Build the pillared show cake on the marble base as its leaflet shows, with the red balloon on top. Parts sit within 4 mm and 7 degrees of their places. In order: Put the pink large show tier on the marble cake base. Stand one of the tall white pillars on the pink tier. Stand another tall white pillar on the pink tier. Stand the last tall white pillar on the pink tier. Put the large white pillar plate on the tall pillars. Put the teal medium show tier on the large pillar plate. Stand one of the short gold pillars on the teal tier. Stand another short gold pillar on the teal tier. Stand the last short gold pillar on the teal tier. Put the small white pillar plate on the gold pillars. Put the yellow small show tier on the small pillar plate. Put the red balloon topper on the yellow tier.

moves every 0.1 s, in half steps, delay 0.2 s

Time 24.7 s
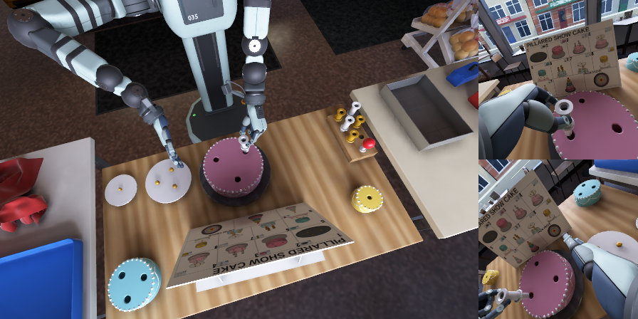C566 R456650333595531491474559424023t546587563i522620581m504626589r485622582e361592388 L496655336454583468443500582008t513473605i513444605m505462553r492464548e510560415

hold
L503498503
L505498504
hold
L503498503
hold
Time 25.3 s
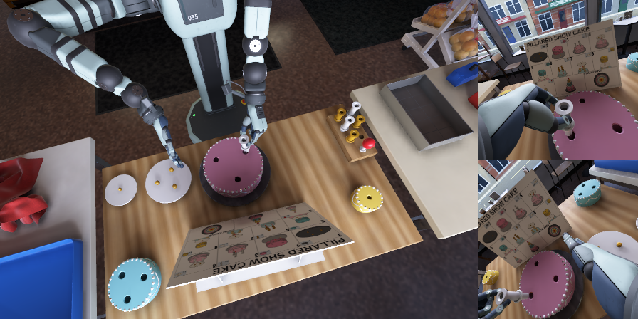C566 R456650333595531491474559424023t546587563i522620581m504626589r485622582e361592388 L496655336454583468443500582008t513473605i513444605m505462553r492464548e510560415

hold
L501508508493500505500
L500522516485500511500
L501536517485500511500
L502544510
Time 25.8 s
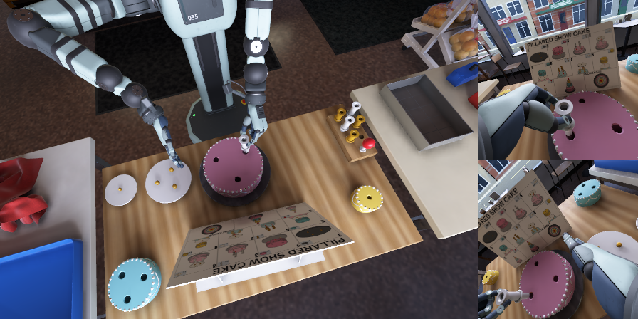C566 R455650333595531491474559424023t546587563i522620581m504626589r485622582e361592388 L496657337451580465443502582008t513473605i513444605m505462553r492464548e512561414

L502546504
L499542502
L500528503
R500498503
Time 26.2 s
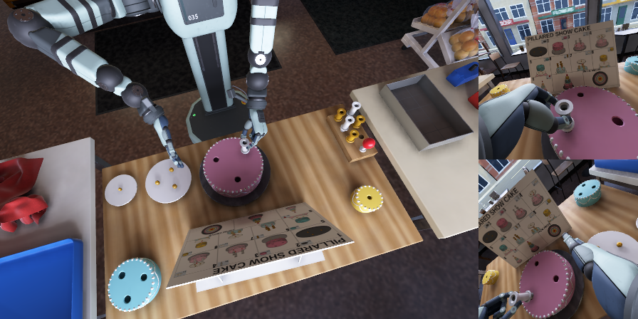C566 R456650333595531491474559424023t546587563i522620581m504626589r485622582e361592388 L496665338449577462443503582008t513473605i513444605m505462553r492464548e514567410

L503500503
hold
Li500506499
Lt500497499i500503499
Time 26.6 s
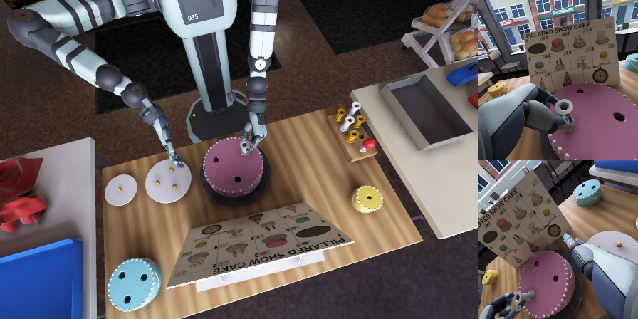C566 R455650333595531491474559424023t546587563i522620581m504626589r485622582e360592388 L496668338449577462443503582008t514473605i513444605m505462553r492464548e514570408

Lt499500500i501500500
Lt500501500i500499500
Li500499500
L500500503t500501500i500499500
Lt500502500i500498500
hold
Li499500500m500501502r500501501
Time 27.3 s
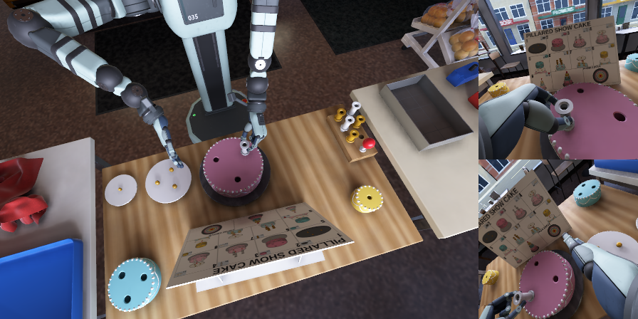C566 R455650333595531491474559424023t546587563i522620581m504626589r485622582e361592388 L496668338449577462443503582012t513476605i513441605m505462554r492464548e514570408

L508496506t500505500i500497500m500501504r500501504
L521494512t500507500i500495500m500501506r500502505
L527478518t499506500i500496500m500500505r500501505
L526456519i500499500m500500504
L539448525m500500503r500500502
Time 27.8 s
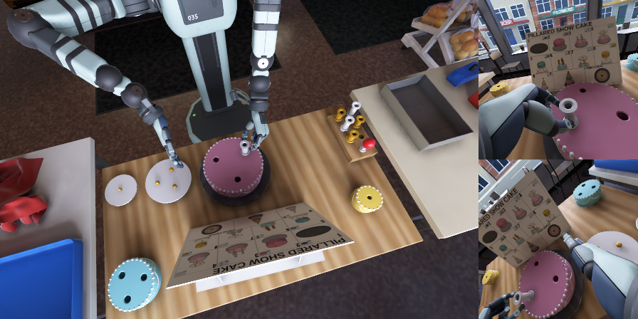C566 R455650333595531491474559424023t546587563i522620581m504626589r485622582e360592388 L499666340449577462443503582019t513482605i513437605m505463559r492466553e516568410

L561456533499500502500
L583478541r500500501
L600498545
L608510546500500503500
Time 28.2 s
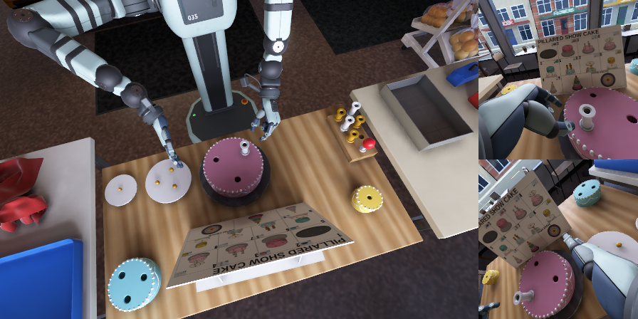C566 R455650333595531491474559424023t546587563i522620581m504626589r485622582e360592388 L511658346449577461443503582020t512483605i513438605m505464562r492466555e525560416

L609514547
L606512548
L608512549500502503500e575522532
L609512547e571526534
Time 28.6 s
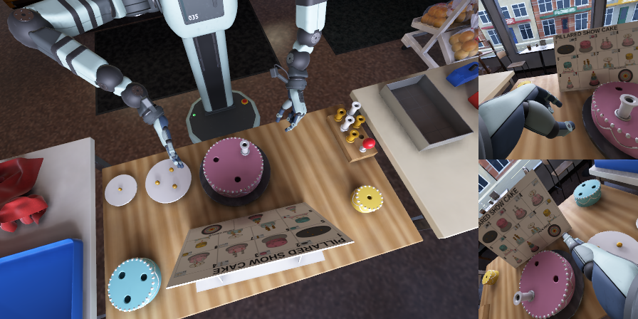C566 R456650333595531491474559424023t546587563i522620581m504626589r485622582e360592388 L534660354449577461442502582021t512484605i513438605m505464562r492466555e543563422

L606512545
L606512545
L609512547500500503500
L609512547
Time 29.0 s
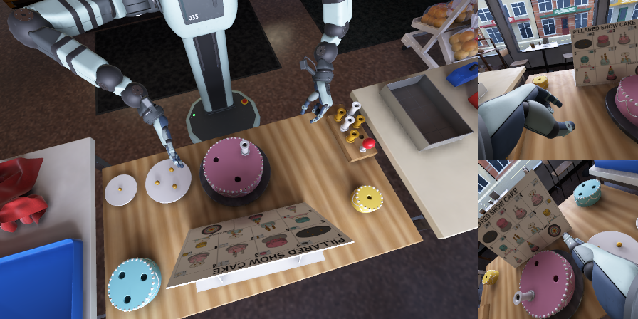C566 R456650333595531491474559424023t546587563i522620581m504626589r485622582e360592388 L556663363447576462443502582021t512484605i513438605m505464562r492466555e557568430

L606512548
L605512546499500502500
L608512546
L606510545
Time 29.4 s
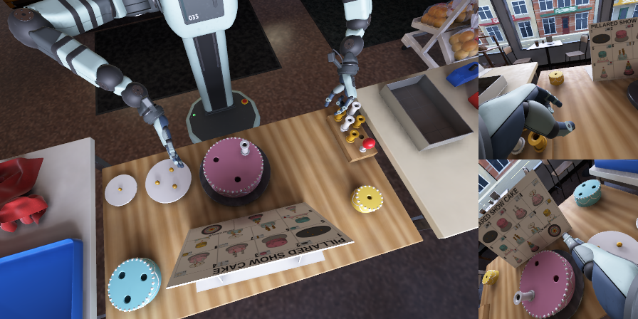C566 R456650333595531491474559424023t546587563i522620581m504626589r485622582e360592388 L579665373446575462443501582021t512484605i513438605m505464562r492466555e568575439

L606510545500498503500
L594508540
L572506532
L544502522
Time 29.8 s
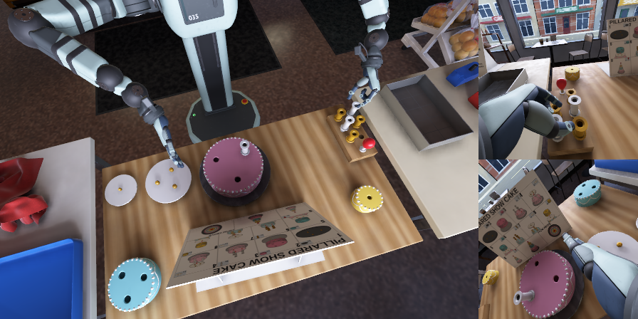C566 R456650333595531491473559424023t546587563i522620581m504626589r485622582e360592388 L599667381445574462443500582021t512484605i513438605m505464562r492466555e575584446

L518500510
hold
hold
hold
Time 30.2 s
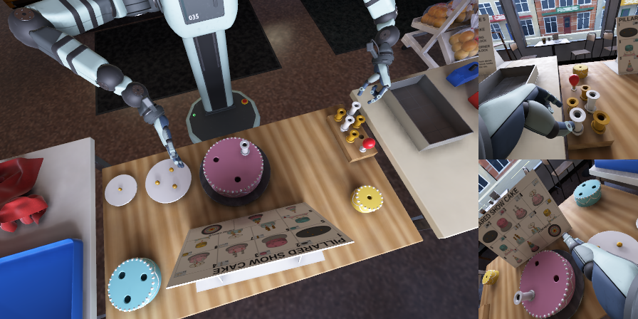C566 R456650333595531491473559424023t546587563i522620581m504626589r485622582e360592388 L607668384445574462443500582021t512484605i513438605m505464562r492466555e579591451

hold
hold
L494496500
L493496499
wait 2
